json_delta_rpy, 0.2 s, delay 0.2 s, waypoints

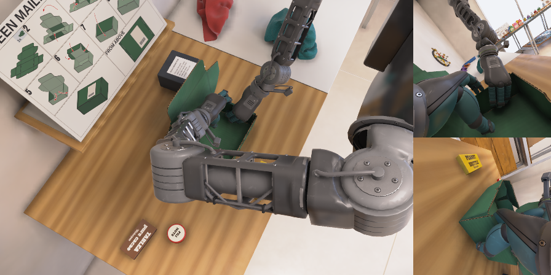R 401 -80 21, 49 -8 -87, 2 100 -8, 5, tips 15 38 123, 20 58 125, 4 58 125, -13 57 122. L 434 -32 79, -1 -31 -95, 0 95 -31, 75, tips 15 -2 124, 24 -92 126, 6 -92 125, -10 -40 66. Base. Camera 161 483 1138, 23 -36 -91, -88 -47 -4

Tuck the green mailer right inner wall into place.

{"right": {"position": {"x": 0.3, "y": 0.2, "z": -1.1}, "rotation": {"roll": -0.1, "pitch": 0.0, "yaw": -0.1}, "grip": 0.00, "thumb": {"thumb_x": 1.0, "thumb_y": 11.4, "thumb_z": -3.5}, "index": {"index_x": -0.3, "index_y": -6.3, "index_z": -2.2}, "middle": {"middle_x": 0.2, "middle_y": -3.4, "middle_z": -1.3}, "ring": {"ring_x": 0.4, "ring_y": -3.4, "ring_z": -1.2}}, "left": {"position": {"x": 0.2, "y": 1.5, "z": -8.2}, "rotation": {"roll": 0.3, "pitch": 0.0, "yaw": 0.2}, "grip": 0.76, "thumb": {"thumb_x": 0.0, "thumb_y": -0.1, "thumb_z": 0.0}, "index": {"index_x": 0.0, "index_y": 1.0, "index_z": -1.0}, "middle": {"middle_x": 0.0, "middle_y": 3.3, "middle_z": -0.1}, "ring": {"ring_x": 0.0, "ring_y": 0.0, "ring_z": 0.1}}, "base": {"forward": 0.0, "left": -0.4, "turn_left": 0.0}}
